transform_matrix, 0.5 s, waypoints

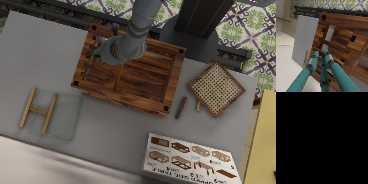R 475 -426 297, -2 -53 -85, -86 44 -25, 21. Base. Camera 735 -178 1350, -15 -4 -99, -27 96 0
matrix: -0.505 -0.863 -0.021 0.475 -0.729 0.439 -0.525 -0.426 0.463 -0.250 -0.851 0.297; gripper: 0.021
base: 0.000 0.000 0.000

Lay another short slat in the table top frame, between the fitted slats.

matrix: -0.505 -0.863 -0.016 0.477 -0.730 0.437 -0.526 -0.426 0.460 -0.254 -0.851 0.294; gripper: 0.000
